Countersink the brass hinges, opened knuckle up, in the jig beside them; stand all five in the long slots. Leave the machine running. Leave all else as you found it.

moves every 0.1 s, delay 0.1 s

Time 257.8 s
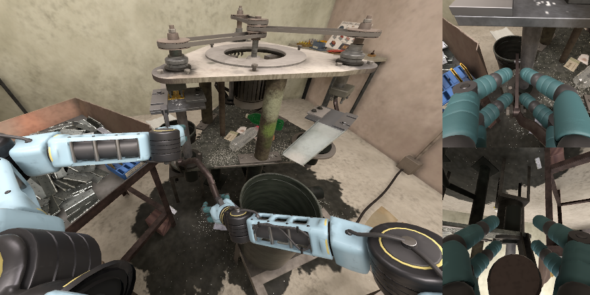C540 R491648342465567566413504450039t519472631i519528631m481528631r481472631e566571272 L455587375481546586598499522008t519512631i519488631m481488631r481512631e393555306 E529540

R500455496488501503500e502447507
R499448499487501502500e498443504 Le500499500
R498446504487502502500e499457501
R497446509486502502500e500473499
R495447514486502503500
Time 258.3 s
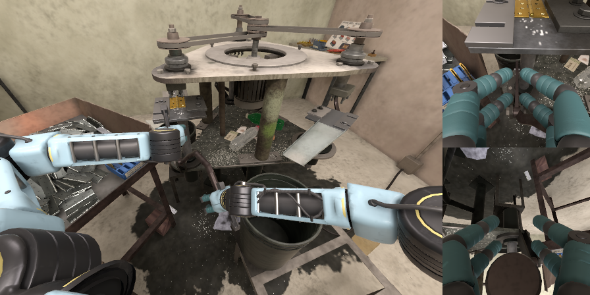C540 R491631339466578552412493452039t519472631i519528631m481528631r481472631e566552274 L456587375481546586598499522008t519512631i519488631m481488631r481512631e393555306 E529540

R494449519486503502500
R494451523487503502500
R494454523488503502500
R500455515492502503500 L501500501
R506454504497502503500e500483498 L502499503
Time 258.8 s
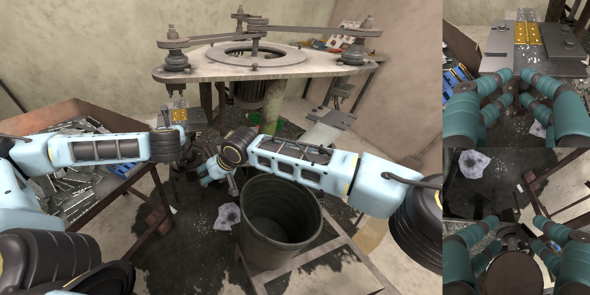C540 R489606346467590530411481458039t519472631i519528631m481528631r481472631e558548274 L456587374481547586598499522008t519512631i519488631m481488631r481512631e393555305 E529540

R514449495502502503500e518474493 L506499513503500501500
R518446487e522471492 L510499525505500502500
R522448487e524474490 L509502538506500502500
R526449490e523477489 L505503546505500501500
R532450495e521480489 L500503552
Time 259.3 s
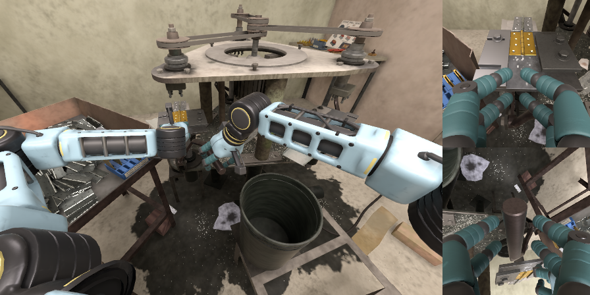C540 R494590344466589530411479460039t519472631i519528631m481528631r481472631e565540271 L458587381480543588598500522008t519512631i519488631m481488631r481512631e396553309 E529540

R536451499e517482490 L495501554
R534457502 L493500553
R529466502 L491500548499501500500
R519478501 L491501541498501499500
L492502533497500499500e512493509
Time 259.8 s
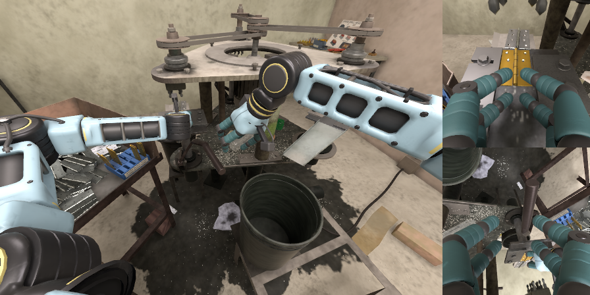C540 R506572344466589530411479460039t519472631i519528631m481528631r481472631e572532267 L456588402480541589597500522008t519512631i519488631m481488631r481512631e402551315 E529540

L494502523
L496501514
L498501507
L499500502
hold
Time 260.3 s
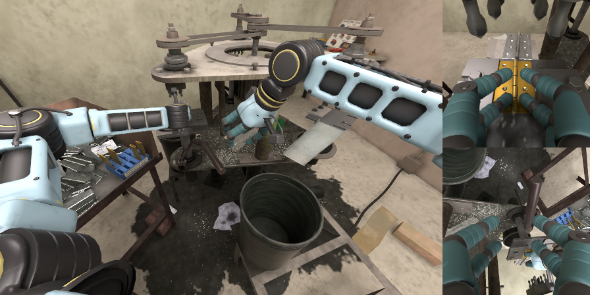C540 R509569344466589530411479460039t519472631i519528631m481528631r481472631e573532266 L454589411480544588597500522008t519512631i519488631m481488631r481512631e406549317 E529540

hold
hold
hold
L501499498
L501498496
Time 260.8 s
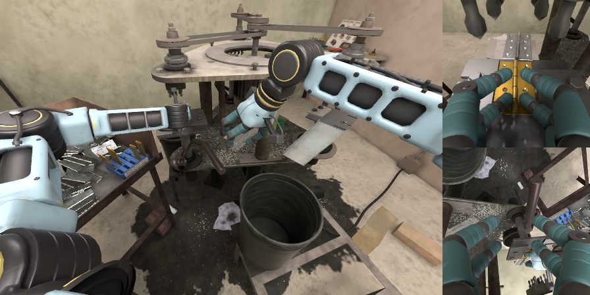C540 R509569344466589530411479460039t519472631i519528631m481528631r481472631e573532266 L454589412480544588597500522008t519512631i519488631m481488631r481512631e406549317 E529540

L501497495
hold
hold
L500498498
hold
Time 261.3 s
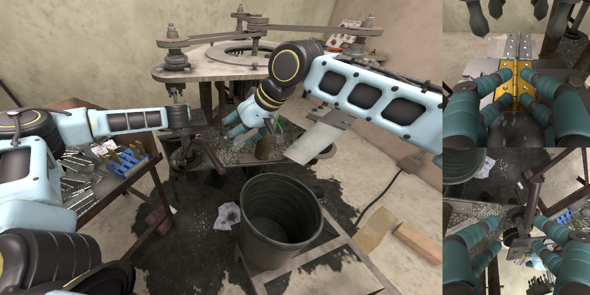C540 R509569344466589530411479460039t519472631i519528631m481528631r481472631e573532266 L454588411480544588597500522008t519512631i519488631m481488631r481512631e405549317 E529540

hold
hold
hold
L500499502
L499500505
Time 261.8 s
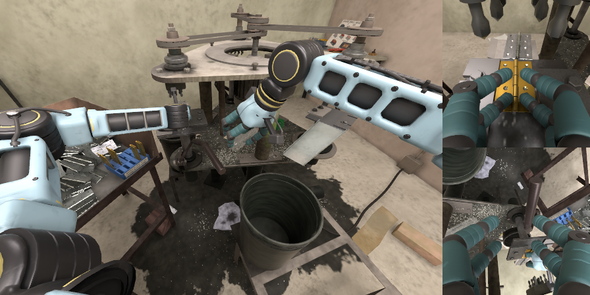C540 R509569344466589530411479460039t519472631i519528631m481528631r481472631e573532266 L454588411480544588597500522008t519512631i519488631m481488631r481512631e405549317 E529540

L499501508500501500500
L498502509
L499501507
L499501504
hold
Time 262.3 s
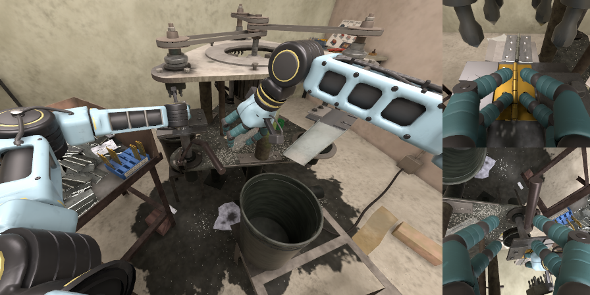C540 R509569344466589530411479460039t519472631i519528631m481528631r481472631e573532266 L454589414481544588598500522008t519512631i519488631m481488631r481512631e406549317 E529540

hold
hold
Lt500495500i500505500m500505500r500495500
hold
Lt500495500i500505500m500505500r500495500
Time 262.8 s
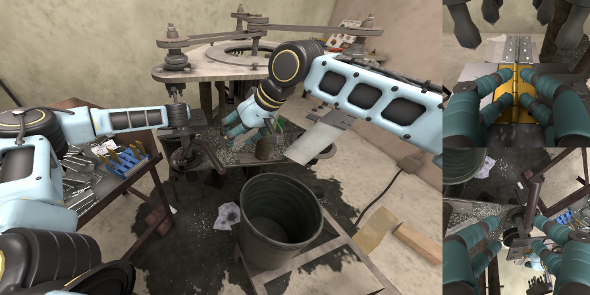C540 R509569344466589530411479460039t519472631i519528631m481528631r481472631e573532266 L453589414481544588598500522004t519510631i519490631m481490631r481510631e406549318 E529540

Lt500495500i500505500m500501500
Lt500498499i500503499m500504498r500496498
Lt500496497i500507496m500509496r500492496
Lt500498498i500504497m500506497r500495497
Li500503498m500505498r500496498
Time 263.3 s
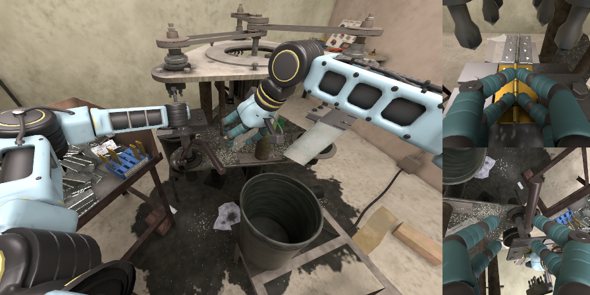C540 R509569344466589530411479460039t519472631i519528631m481528631r481472631e573532266 L453589415481544588598500522000t519506631i519493631m481492631r481508631e406549318 E529540

hold
hold
hold
L501500497
L501500495
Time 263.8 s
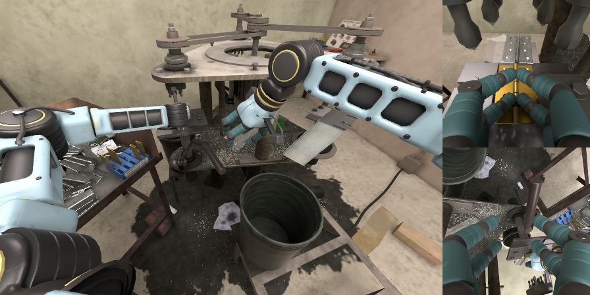C540 R509569344466589530411479460039t519472631i519528631m481528631r481472631e573532266 L453589415481544588598500522000t519506630i519493630m481492631r481508631e406549318 E529540

L502500492
L502500489
L504500483
L505500476
L508500467
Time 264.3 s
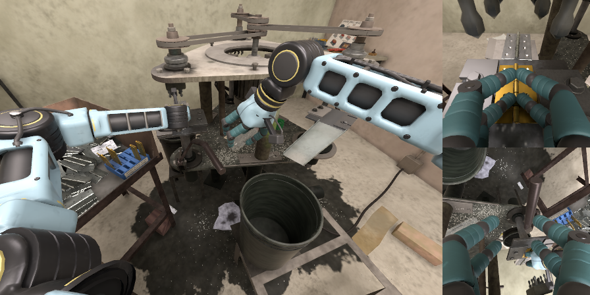C540 R509569344466589530411479460039t519472631i519528631m481528631r481472631e572532266 L454589412481544588598500521000t519506630i519493630m481492631r481508631e405550317 E529540

L509500460
L510500456
L510500454
L510500456
L509500460
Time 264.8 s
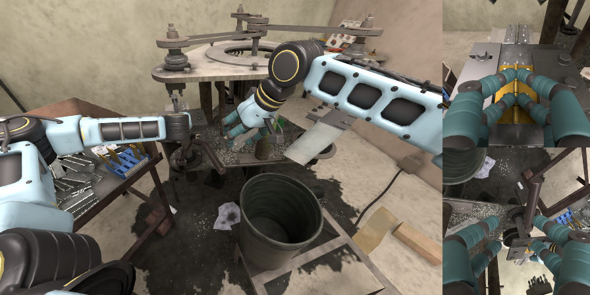C540 R509569344466589530411479460039t519472631i519528631m481528631r481472631e572532266 L458589396481544588598499521000t519506630i519493630m481492631r481508631e400552313 E529540

L507499468
L505497476
L504494483
L503491486m500504498
L503490484502500501500t500501500i500500499m500501499r500499499
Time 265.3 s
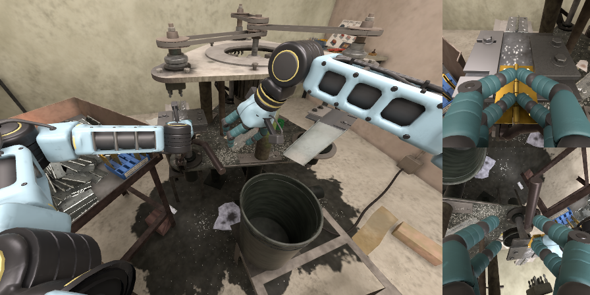C540 R509569344466589530411479460039t519472631i519528631m481528631r481472631e572532266 L460588385481544588598500521000t519506630i519493630m481494630r481507630e399552312 E529540

L504491479t500506501i500495501m500494501r500506501
L504493478503500501500t500509501i500492501m500490501r500510501
L504495480r500508501
L502497486502499500500t500504500
hold
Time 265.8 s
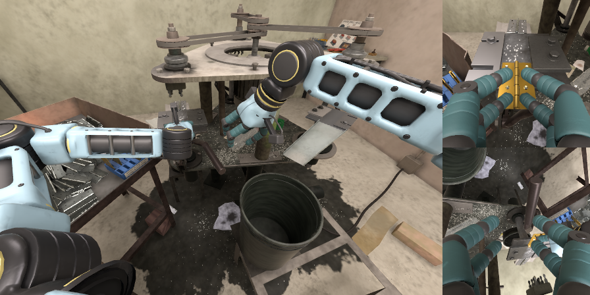C540 R509569344466589530411479460039t519472631i519528631m481528631r481472631e573532266 L461586378481541589598500521011t519514631i519487631m481487631r481514631e398552311 E529540

Li500499500
hold
hold
L501499499
hold
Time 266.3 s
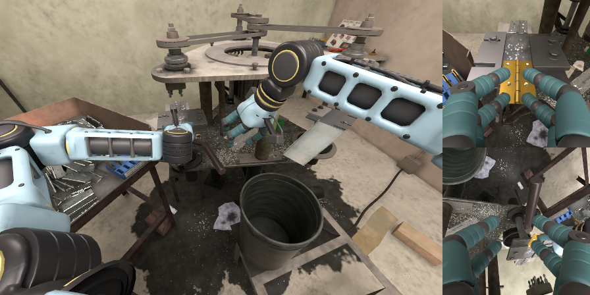C540 R509569344466589530411479460039t519472631i519528631m481528631r481472631e572532266 L461586377480541589598499522014t519515631i519485631m481484631r481515631e398552311 E529540

L500499497502498496500
L498499494505493489500
L496498490509487478500
L494498487513480468500
L494499486516476461500e505498505
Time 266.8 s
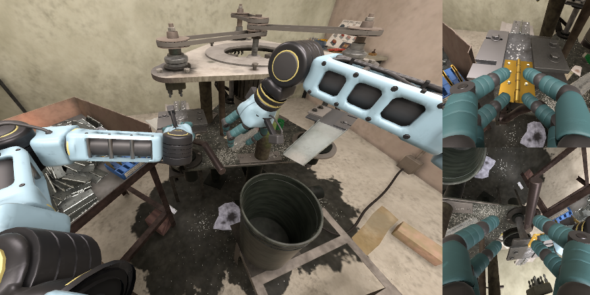C540 R509569344466589530411479460039t519472631i519528631m481528631r481472631e573532266 L461585375478539590594485529015t519515631i519485631m481484631r481515631e398553311 E529540

L496502488518473456500
L501505490519471453500
L505508493519470452500
L507510495519470452500
L508510496519471453500
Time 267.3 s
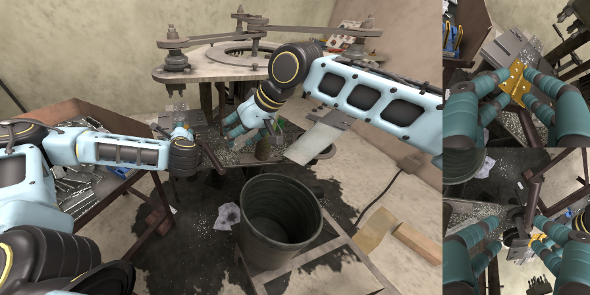C540 R509569344466589530411479460039t519472631i519528631m481528631r481472631e573532266 L460588371467534588552429547015t519516631i519485631m481484631r481515631e404553317 E529540

L508511497518473456500
L507512498516475459500e519505513
L505514501513480467500e515500510
L503515505508487479500e513498508
L500514509
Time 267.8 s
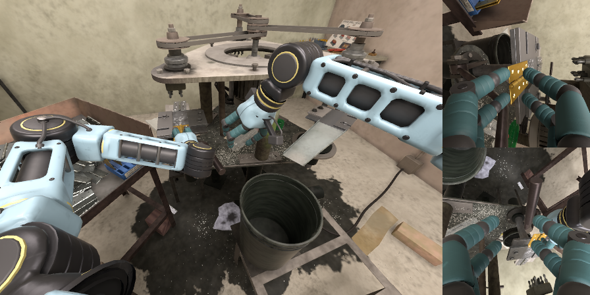C540 R509569344466589530411479460039t519472631i519528631m481528631r481472631e572532266 L462592371458537583493407537015t519516631i519485631m481484631r481515631e411555321 E529540

L499509512
L497506513
L497502513
L497500511t500495500i500505500m500505500r500495500
L498499508
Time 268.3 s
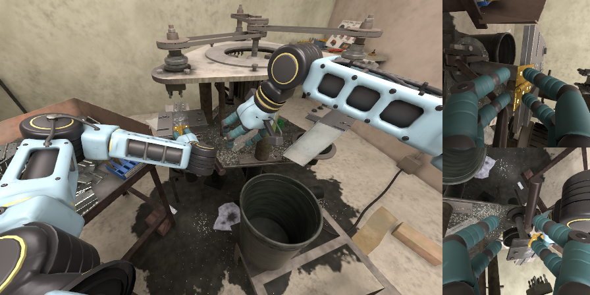C540 R509570344466589530411479460039t519472631i519528631m481528631r481472631e573532266 L461597376457538582483407534014t519515631i519485631m481484631r481515631e412555322 E529540

L499499505t500495500i500505500m500505500r500495500
Lt500494500i500506500m500505500r500495500
Lt500495500i500506500m500505500r500495500
Lt500495500i500506500m500505500r500495500
Lt500498499i500503499m500501499r500498499
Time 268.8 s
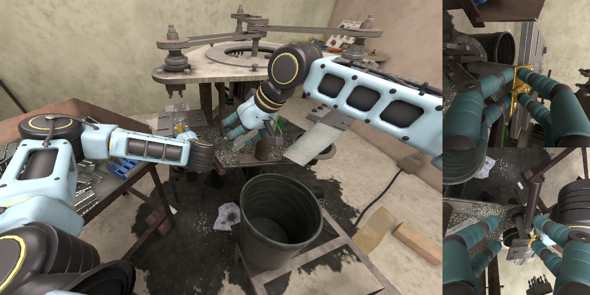C540 R509570344466589530411479460039t519472631i519528631m481528631r481472631e573532266 L461597378457538582483407534000t519508632i519492632m481491631r481509631e412555322 E529540

Lt500490495i500514493m500512494r500487494
Lt500483490i500525485m500523486r500476486
Lt500479487i500531478m500529480r500471480
Lt500481488m500529481r500472481
Lt500482489r500473482
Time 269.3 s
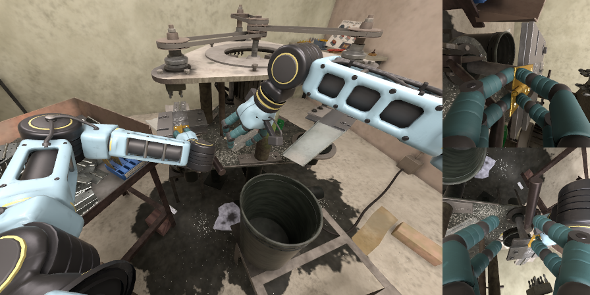C540 R509570344466589530411479460039t519472631i519528631m481528631r481472631e573532266 L461597378457537582483407534000t519505630i519493631m481493630r481506630e412555322 E529540

Lt500482490
L500498498
L501495498
L501489496
L500480492
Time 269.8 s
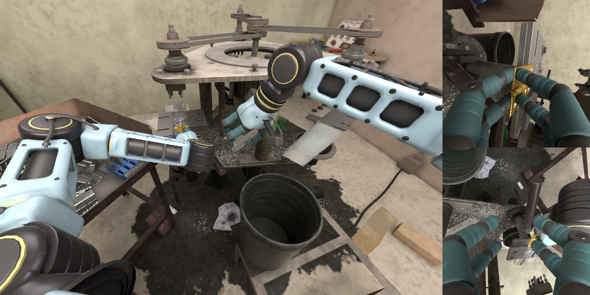C540 R509570344466589530411479460039t519472631i519528631m481528631r481472631e573532266 L461596378457537582483407533000t519505630i519493631m481493630r481506630e412555322 E529540

L499471487498501500500
L496462481497502500500
L490456478493505501500
L477455477486509503500
L463457478479513505500i500528481m500526483
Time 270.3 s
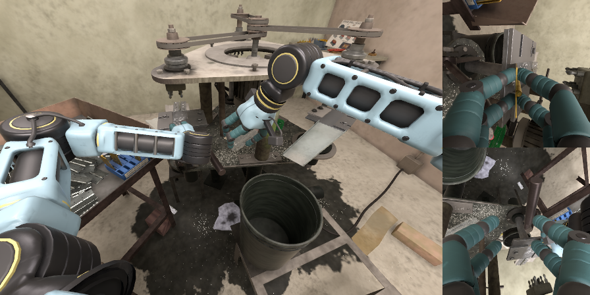C540 R509570344466589530411479460039t519472631i519528631m481528631r481472631e573532266 L459584372460542582485409539000t519506631i519495630m481494629r481506630e404552316 E529540

L448461480471517507500
L439468485467520508500
L433476494466522508500e464521447
L432487505466522507500e476521460
L431498517468521506500e487516476
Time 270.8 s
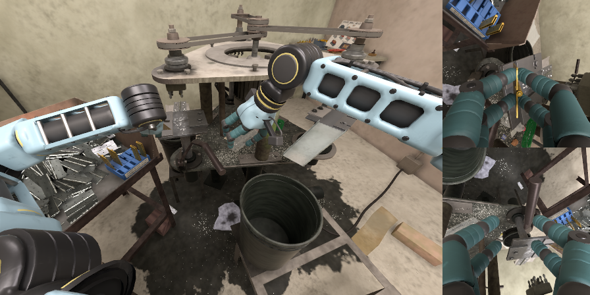C540 R509569344466589530411479460039t519472631i519528631m481528631r481472631e573532267 L438572367472569567506432573000t519506631i519495630m481494629r481506630e387557296 E529540

L431506526470519506500
L429512533471519507500
L428515536471519507500
L430519537472518507500
L435523536474517507500
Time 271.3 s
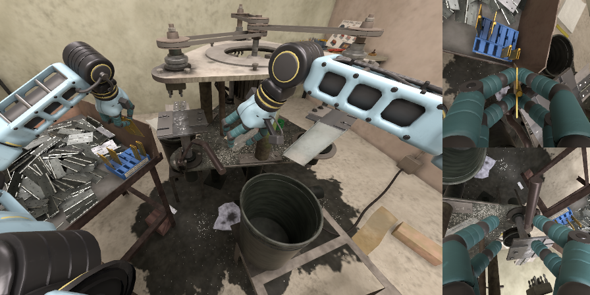C540 R509569344466589530411479460039t519472631i519528631m481528631r481472631e573532266 L414574377480589542530465589000t519506631i519495630m481494629r481506630e387557295 E529540

L443529535479514506500
L452535533483511506500
L461540528487509505500
L471542522491506505500
L482543514495504504500
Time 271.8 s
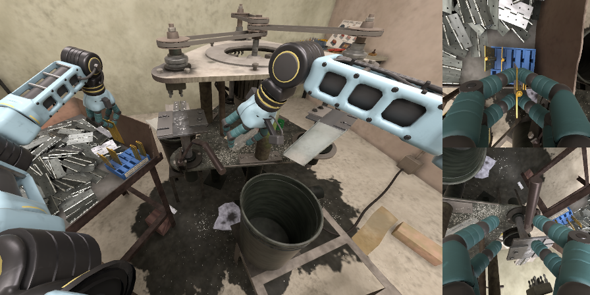C540 R509569344466589530411479460039t519472631i519528631m481528631r481472631e573532266 L392587390480596517548494587000t519506631i519495630m481494629r481506630e394552306 E529540

L490543507498502503500
L496542502
L499539500
L500531499
L501521498m500525484r500472481
